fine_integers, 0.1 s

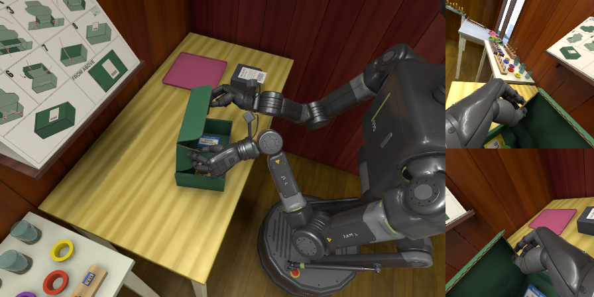R 583 -108 188, 82 37 -44, 43 -90 3, 2, tips 22 41 123, 23 61 127, 2 54 125, -10 43 56, -22 42 51. L 569 108 191, 87 -25 -42, -30 -95 -3, 0, tips 17 -39 124, 23 -55 127, 2 -51 125, -10 -42 56, -22 -41 51. Base. Camera 420 537 852, 9 -58 -81, -98 -20 4
58266,-10753,18809,-24335,-5654,-15332,153,2179,4091,12305,2259,6055,12715,168,5433,12537,-988,4270,5592,-2187,4157,5080,56873,10770,19131,25078,-4064,16123,0,1694,-3876,12358,2284,-5547,12714,185,-5131,12482,-1032,-4185,5647,-2168,-4132,5107,0,0,0

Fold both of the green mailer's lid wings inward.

58218,-9016,18668,-23941,-6116,-15189,0,1893,6710,10943,1955,3714,11778,503,3939,11680,-1001,4270,5589,-2129,4113,5161,56957,9527,18631,24789,-4574,15682,0,1890,-6646,11018,1888,-3359,11795,525,-3820,11773,-1038,-4283,5599,-2127,-4132,5088,14,-2,3
